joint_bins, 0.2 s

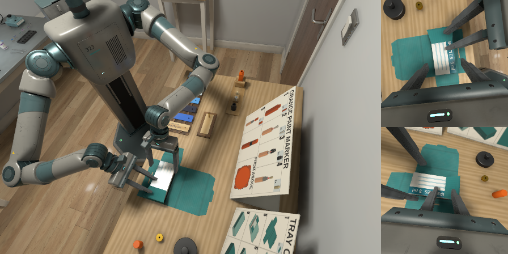R joints 43 52 -49 121 -131 70 29, 632 -230 51, 55 29 -78, 48 -88 1, 44. L joints 74 7 -78 91 -114 80 19, 615 -144 69, 17 -31 -93, -88 -48 0, 105. Torso joints 641. Base. Camera 975 -212 867, -44 30 -84, 69 72 -10

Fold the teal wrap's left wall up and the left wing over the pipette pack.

128 128 128 128 128 128 128 88 131 136 124 140 140 147 133 214 128 128 128 128
